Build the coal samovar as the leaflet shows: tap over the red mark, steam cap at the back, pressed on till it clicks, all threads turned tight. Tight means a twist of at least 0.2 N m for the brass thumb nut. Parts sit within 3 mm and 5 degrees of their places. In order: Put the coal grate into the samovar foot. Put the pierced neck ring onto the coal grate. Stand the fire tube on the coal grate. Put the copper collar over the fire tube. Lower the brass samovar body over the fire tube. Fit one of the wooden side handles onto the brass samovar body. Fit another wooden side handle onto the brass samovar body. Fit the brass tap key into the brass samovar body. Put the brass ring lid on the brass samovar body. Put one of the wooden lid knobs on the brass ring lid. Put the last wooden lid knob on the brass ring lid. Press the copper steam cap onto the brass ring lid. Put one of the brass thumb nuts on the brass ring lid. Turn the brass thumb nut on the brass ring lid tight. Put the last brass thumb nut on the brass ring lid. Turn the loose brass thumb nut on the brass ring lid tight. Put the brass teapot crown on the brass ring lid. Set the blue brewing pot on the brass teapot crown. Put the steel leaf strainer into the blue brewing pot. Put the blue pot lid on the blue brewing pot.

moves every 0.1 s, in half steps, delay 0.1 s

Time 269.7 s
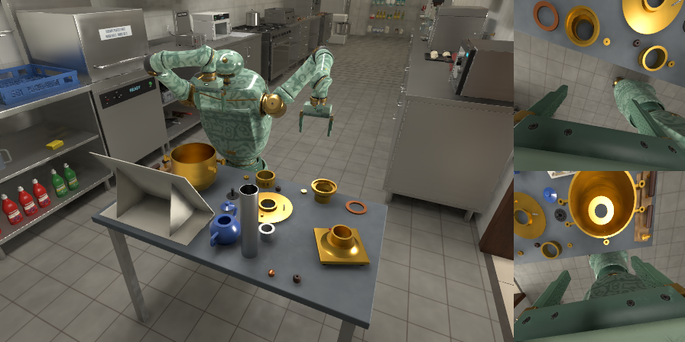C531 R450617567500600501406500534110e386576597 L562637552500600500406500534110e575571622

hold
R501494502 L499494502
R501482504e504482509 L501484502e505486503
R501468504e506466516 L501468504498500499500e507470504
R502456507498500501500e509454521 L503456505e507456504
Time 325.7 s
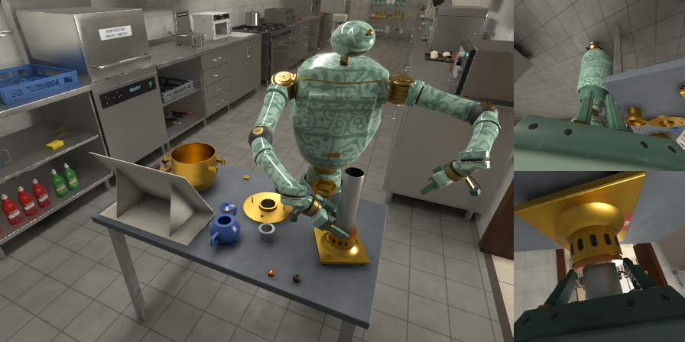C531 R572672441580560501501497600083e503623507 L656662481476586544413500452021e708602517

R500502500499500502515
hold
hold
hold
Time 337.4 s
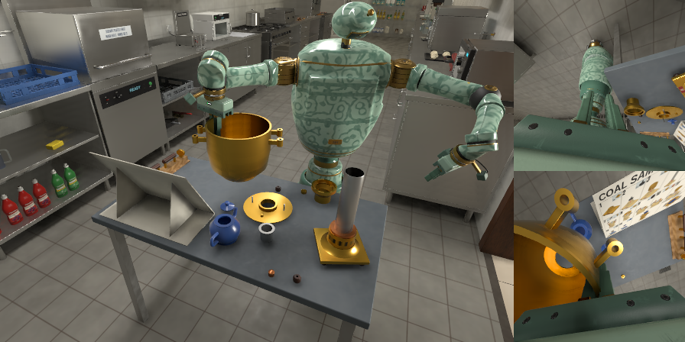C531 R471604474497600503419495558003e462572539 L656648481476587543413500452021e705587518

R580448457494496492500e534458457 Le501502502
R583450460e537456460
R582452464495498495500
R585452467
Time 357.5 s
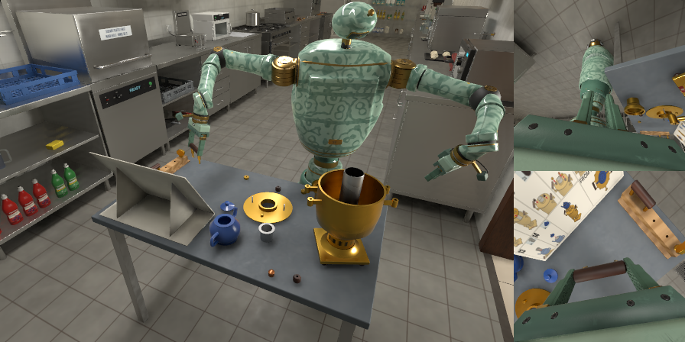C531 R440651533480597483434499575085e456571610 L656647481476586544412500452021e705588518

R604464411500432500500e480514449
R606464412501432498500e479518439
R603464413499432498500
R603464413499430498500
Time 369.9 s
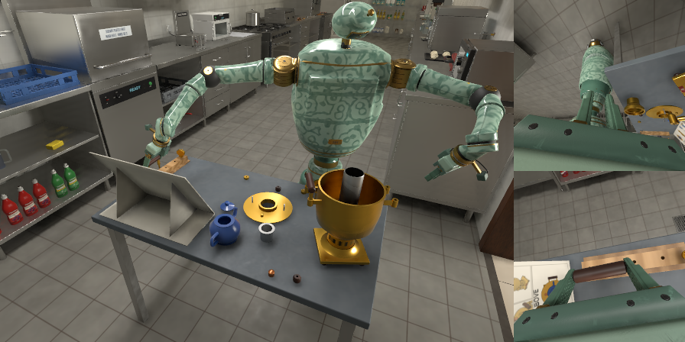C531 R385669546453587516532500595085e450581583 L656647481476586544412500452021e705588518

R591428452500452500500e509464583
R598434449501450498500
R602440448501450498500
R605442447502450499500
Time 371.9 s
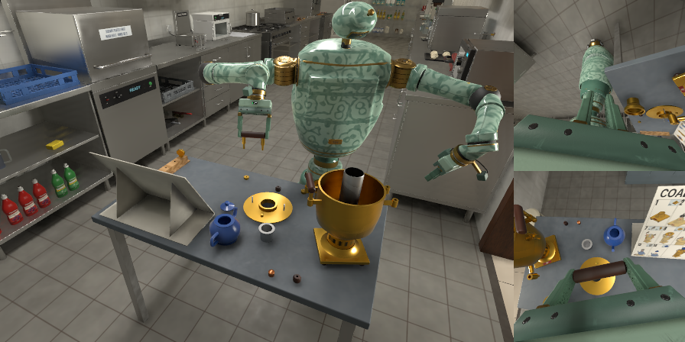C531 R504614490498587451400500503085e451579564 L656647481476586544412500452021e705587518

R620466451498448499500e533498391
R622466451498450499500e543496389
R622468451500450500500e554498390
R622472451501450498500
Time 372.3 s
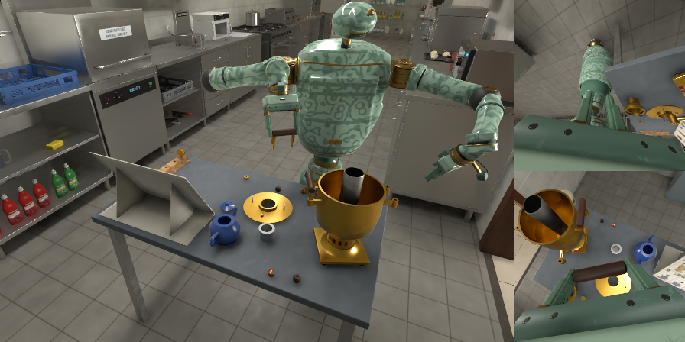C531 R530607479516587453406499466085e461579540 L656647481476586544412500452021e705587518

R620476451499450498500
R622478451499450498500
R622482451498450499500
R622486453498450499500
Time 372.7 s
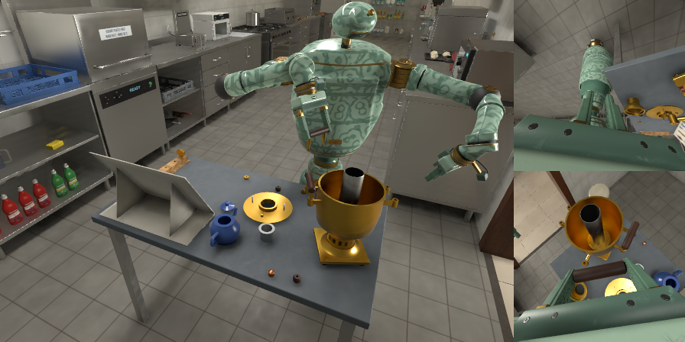C531 R556602469533587463425500434085e478579520 L656647481476586544412500452021e705588518

R622492453499450498500
R620498453499450498500
R620508453498452499500
R617518454498452499500
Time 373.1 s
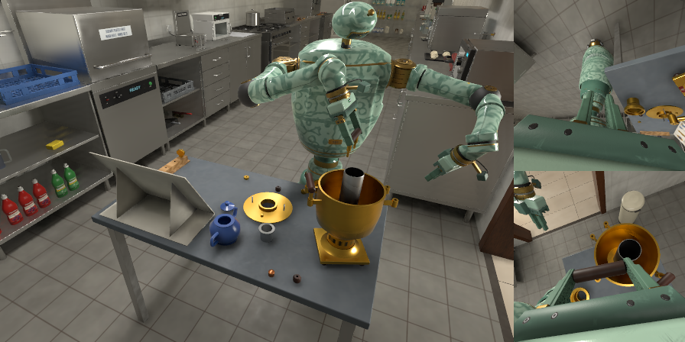C531 R582602459544587478455500411085e501581506 L656647481476586544412500452021e705588518

R608536458498452499500
R596558463499452498500
R572570471499458498500
R541570484498466499500
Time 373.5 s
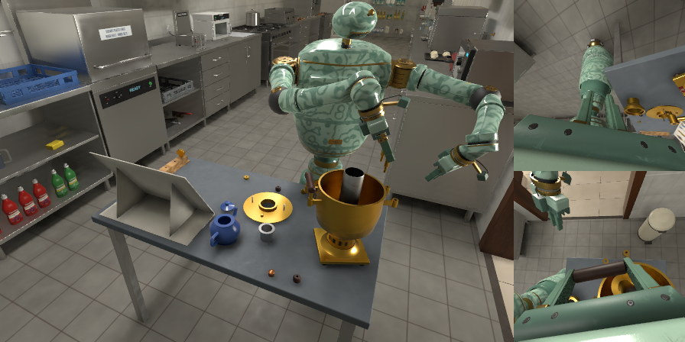C531 R603612451550587496489501401085e526586502 L656648481476586544412500452021e705588518

R516554496498480499500
R501526498498492499500
R496506499
hold
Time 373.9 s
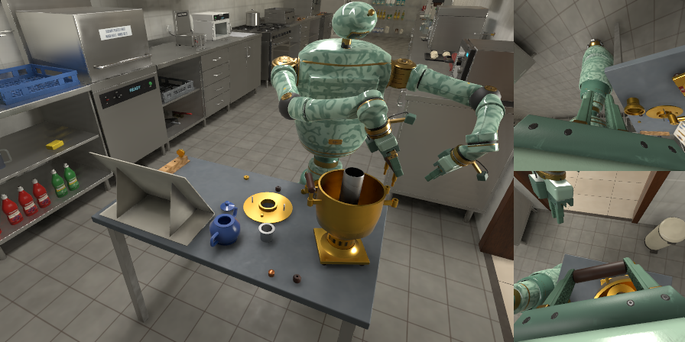C531 R605619451550586499499500400085e530589502 L656647481476586544412500452021e705588518

hold
R499508479
R499516458
R500518452
R500516461500502500500
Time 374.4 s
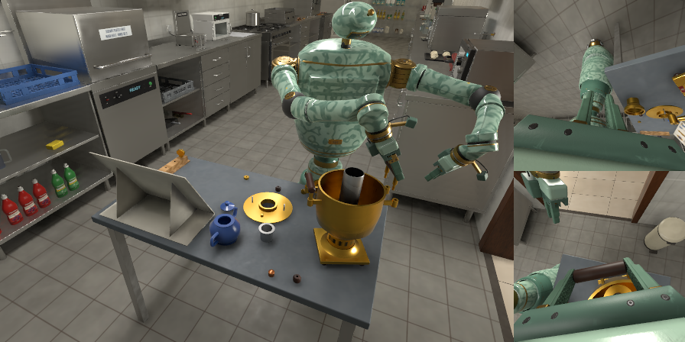C531 R605622445550586500499501400085e537587503 L656647481476586544412500452021e705588518

R499510479
hold
hold
hold
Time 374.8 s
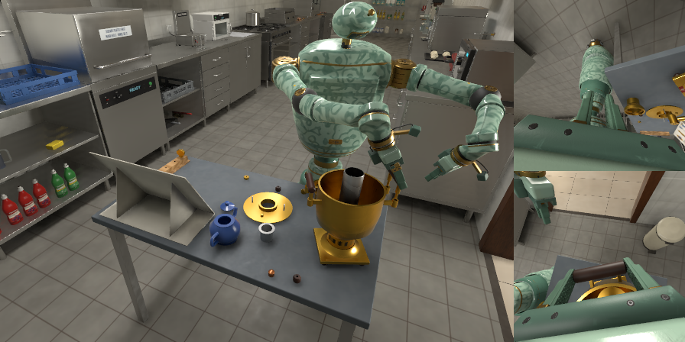C531 R605624441550586500499500400085e541586503 L656647481476586544412500452021e705588518

R500498500501500498500
R502500499
R502508501499498498500
R500514500
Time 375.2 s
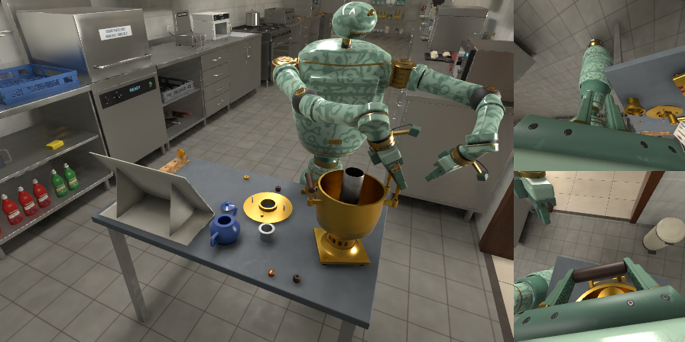C531 R605624441551586500499501400085e542586503 L656647481476586544412500452021e705588518

hold
hold
R501500502
hold
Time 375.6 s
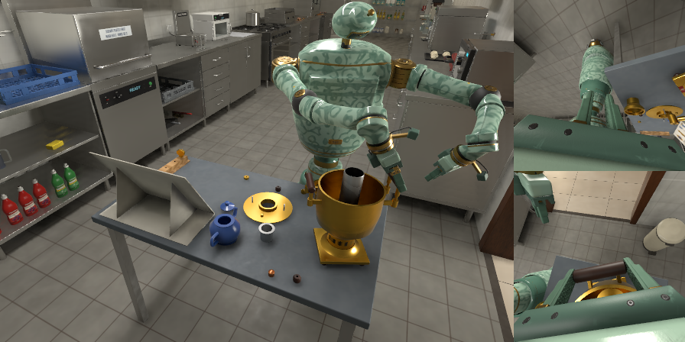C531 R605626440551586500499500400085e541587503 L656647481476586544412500452021e705588518

hold
R500516500
R500530500
R499522502
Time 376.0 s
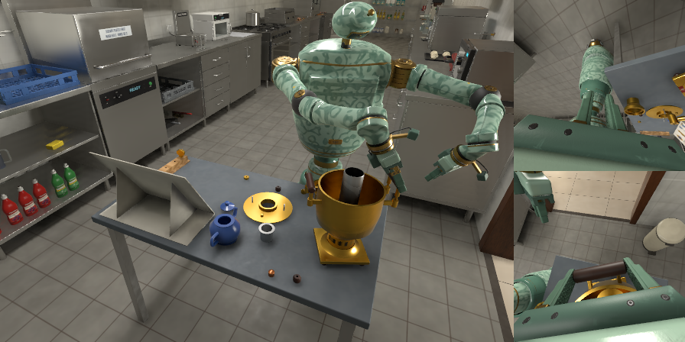C531 R605629441552586500499500400085e542589503 L656647481476586544412500452021e705588518

R499506502
hold
hold
R500500500500500500511
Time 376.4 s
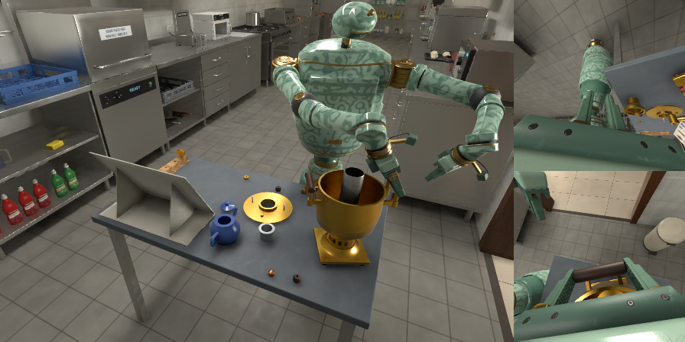C531 R605630441552586500499500400085e541589503 L656647481476586544413500452021e705588518

hold
hold
R501500502
hold
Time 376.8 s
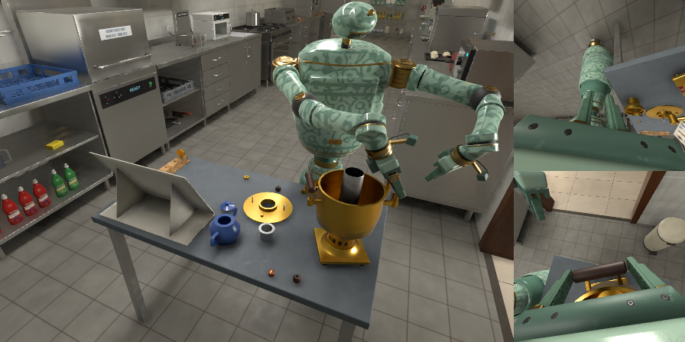C531 R605631441552586500499500400096e541589503 L656647481476586544412500452021e705588518

hold
hold
R499470502
R496442501500502500500
R481426508500506500500
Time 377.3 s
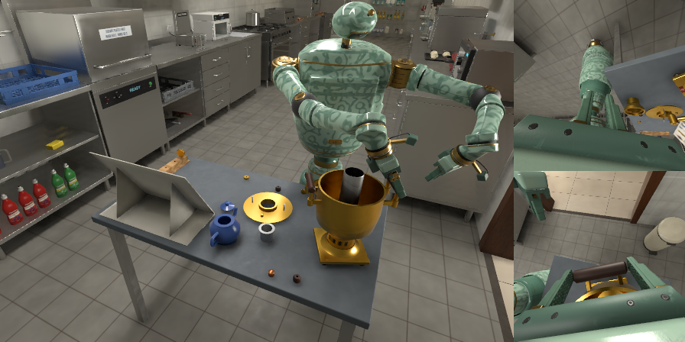C531 R605627441552586500499500400096e541587503 L656648481476586544412500452021e705588518

R459426516499512502500
R424436530499520502500
R398450543501524502500
R384464554501526502500
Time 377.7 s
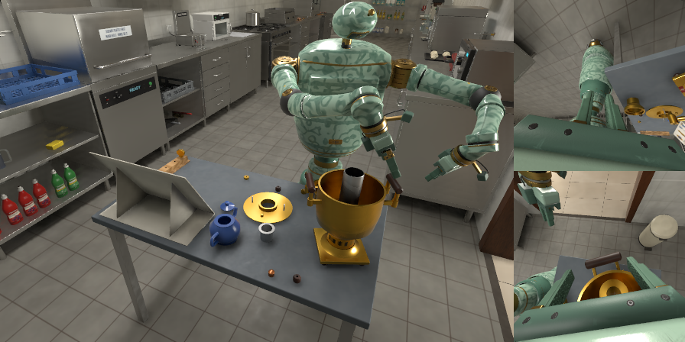C531 R594612445550586493487499401096e519587503 L656648481475586544413500452021e705588518

R381476558501524502500
R380484562503524503500
R380488564504526501500
R381494566504526501500
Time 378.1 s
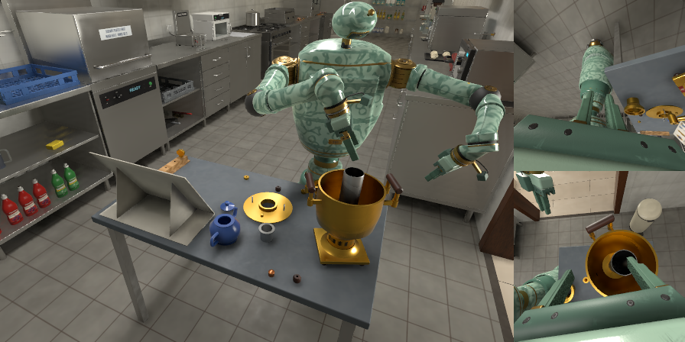C531 R569607457546587484469499405096e490588512 L656647481475586544413500452021e705588518

R383498569503524503500
R385502569505524503500
R384504571505526503500
R384508573503526503500
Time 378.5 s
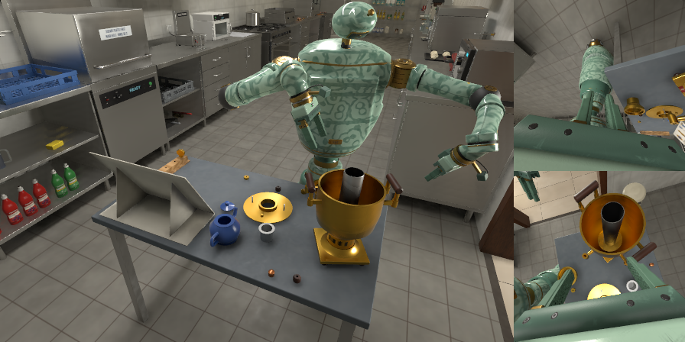C531 R544607471541588476451500413096e468587530 L656647481475586544413500452021e705588518

R386512573503524503500
R387516576504524501500
R387518576504526501500
R389520578503526503500
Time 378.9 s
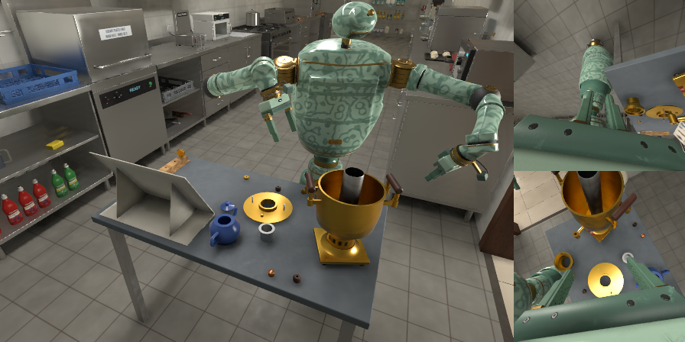C531 R519610487535589470435500424096e453583558 L656647481475586544413500452021e705588518

R390522579503526503500
R392526581503526503500
R392528581503526503500e513438648
R396528582504526501500
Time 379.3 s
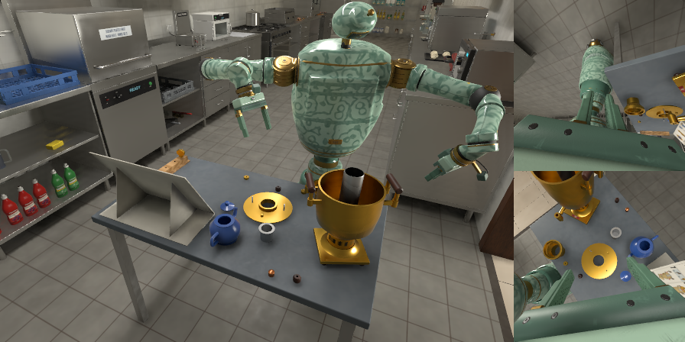C531 R496615503527590465422500438096e451571591 L656647481475586544413500452021e705588518

R396530582504526501500
R398534583503526503500
R400536583503526503500e544480592
R401538586504526501500e543494580
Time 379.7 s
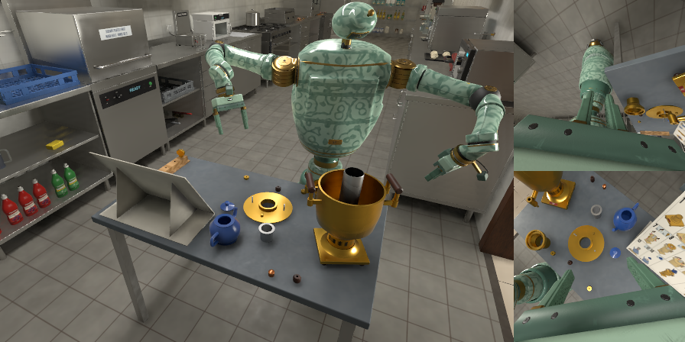C531 R476621518520591463412500452096e458564610 L656647481475586544413500452021e705588518

R403542586504526501500e540498566
R405544587504526501500e539502558
R407544587504526501500e533506546
R409546588504526501500e528512536
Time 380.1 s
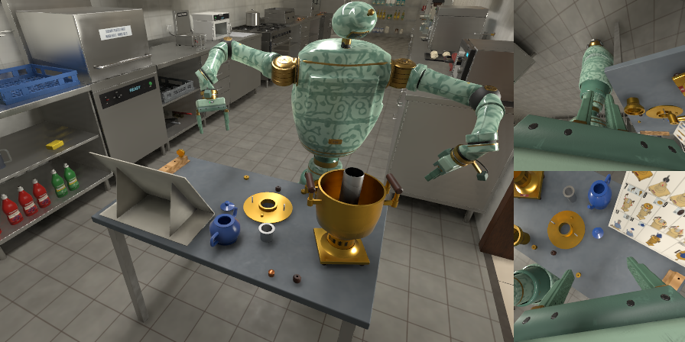C531 R453631539512591461404501472096e468564628 L656647481476586544413500452021e705588518

R411550588505526503500e522518528
R413552589505526503500
R413554587504526501500
R415556587504526501500
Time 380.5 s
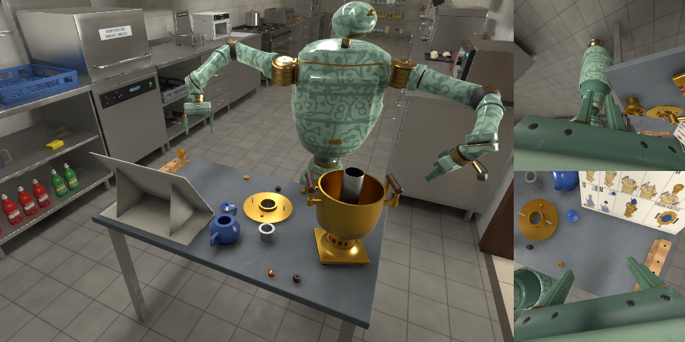C531 R434642558504592462400500491096e472569634 L656647481476586544413500452021e705588518

R417560590504526501500
R421562589504526501500
R423566587504526501500
R426570584504526501500
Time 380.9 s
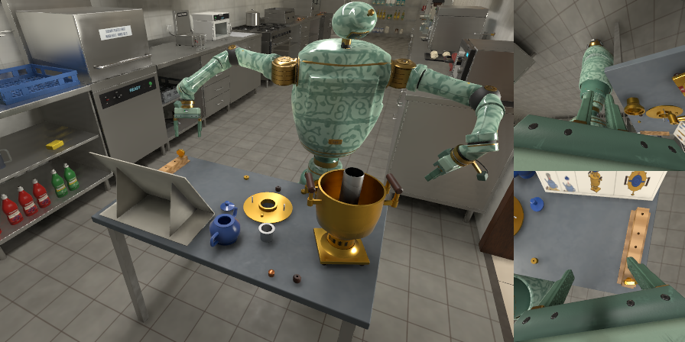C531 R416655577497593464401501510096e472577634 L656647481476586544413500452021e705588518

R434572578504526501500
R451564560504522501500
R467552539504516501500
R481528518
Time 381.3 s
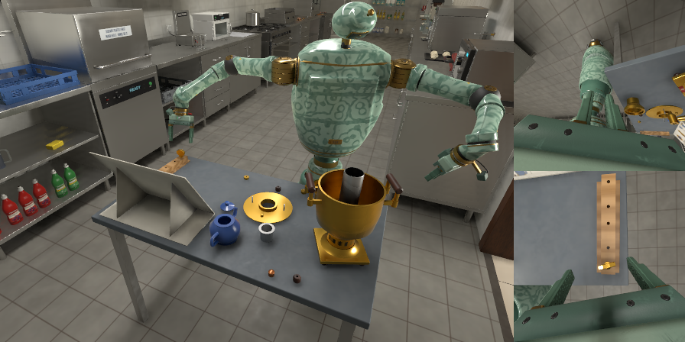C531 R404670592492594466404501527096e469587631 L656647481476586544413500452021e705588518

R493508504
hold
hold
hold
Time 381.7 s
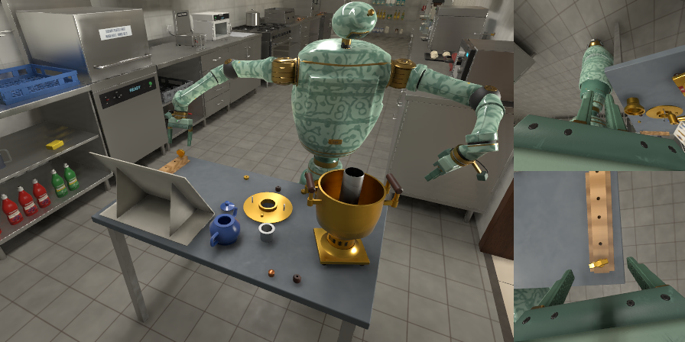C531 R403673593491594467404500529096e469588631 L656647481476586544413500452021e705588518

hold
R499498498
hold
hold
hold
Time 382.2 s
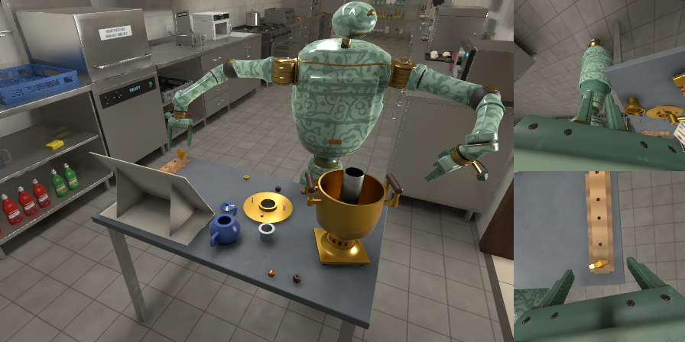C531 R402672593491594467404500529096e469588630 L656647481476586544412500452021e705588518

R500500500e505516503
Re516536510
Re522546510
Re521550506
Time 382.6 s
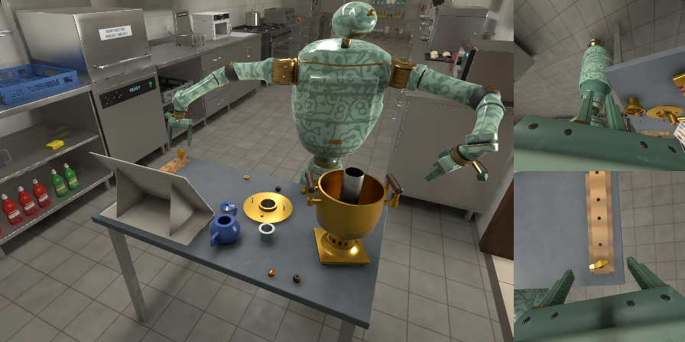C531 R402672593490594467404500529096e471594632 L656647481476586544412500452021e705588518

Re518552501
Re515542498
hold
hold
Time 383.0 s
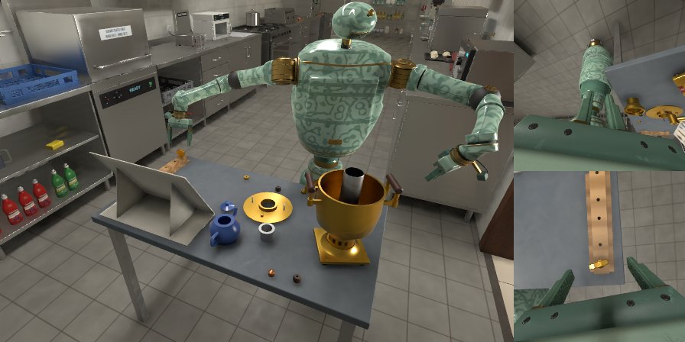C531 R402672593490594467404500529096e474602632 L656647481476586544413500452021e705588518

R500500500
hold
hold
R500500500500500500468
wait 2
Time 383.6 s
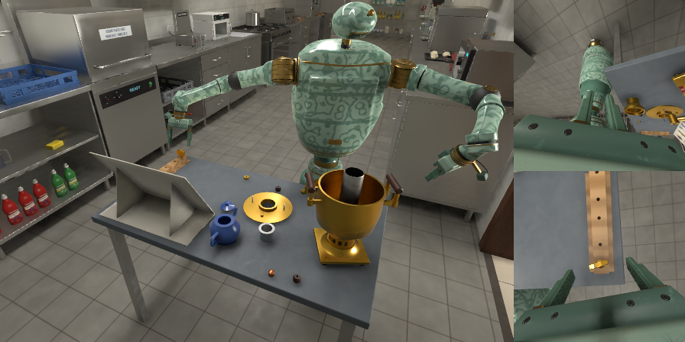C531 R402673593490594467404500529065e474602631 L656647481476586544412500452021e705588518

hold
R501504496500494500500
R504516486500480500500
R504532485499476502500
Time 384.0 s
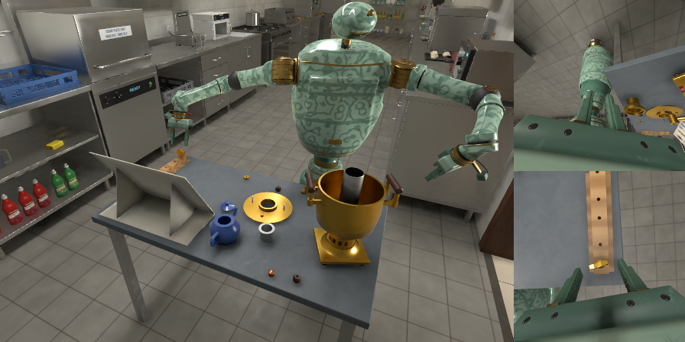C531 R402673592492594467403500525064e473603630 L656647481476586544412500452021e705588518

R502544492500486500500
R501548498500496500500
R500546500
R499534502
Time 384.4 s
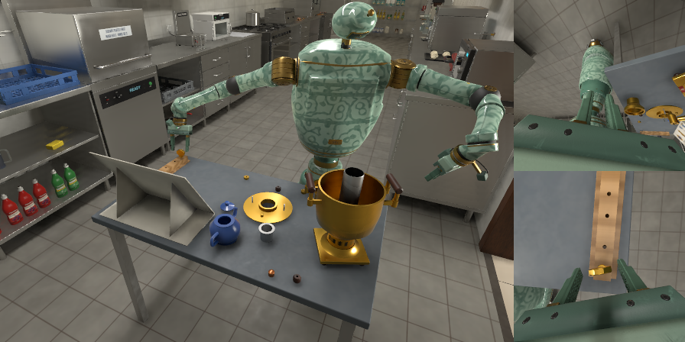C531 R403683591495594466401500516064e472609625 L656647481476586544412500452021e705588518

hold
R500502500
hold
hold
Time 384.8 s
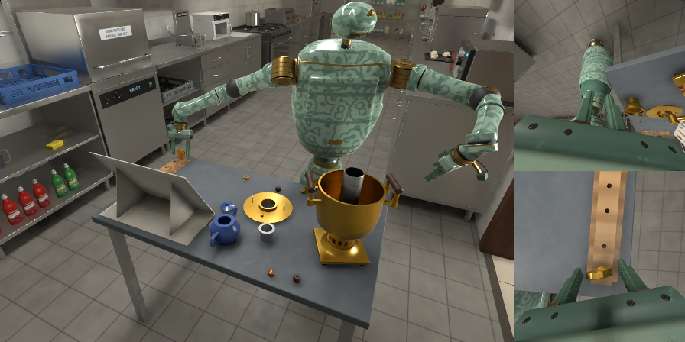C531 R403686591494594466401500516064e472610624 L656647481476586544413500452021e705588518

hold
hold
R501500502
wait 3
R499498502500500500460
R499498502500500500460
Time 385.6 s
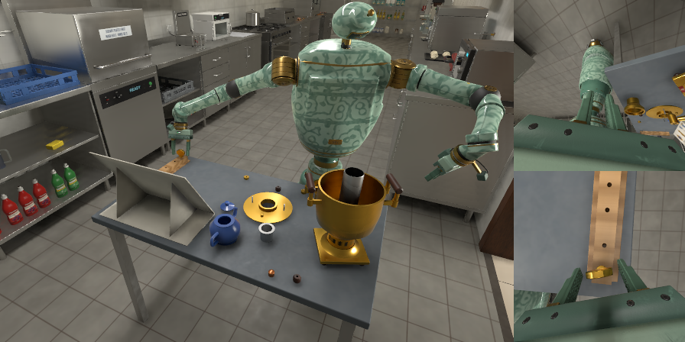C531 R403686591494594466401500516064e472610625 L656647481476586544412500452021e705588518

R500500500500500500460
R500500500500500500490
R502486501500500500490
R502460501500500500490
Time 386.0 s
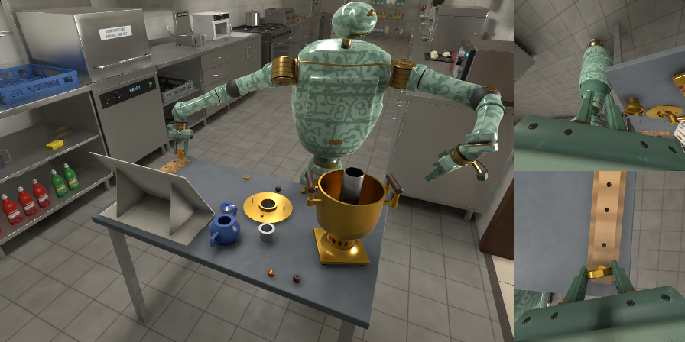C531 R403686591494594466401500516042e472610625 L656647481476586544412500452021e705588518

R506438491
R516426477
R533428453498498499500e511466530
R552436427498496499500
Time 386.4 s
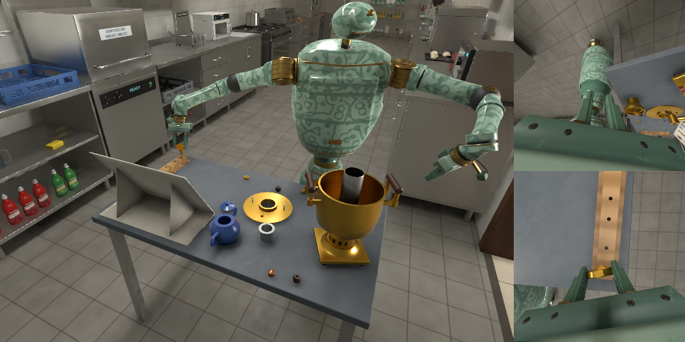C531 R405673588494594467401499516042e474602632 L656647481476586544412500452021e705588518

R566448412
R576456406499496498500
R581462405e497474505
R585466404498496499500e491482496
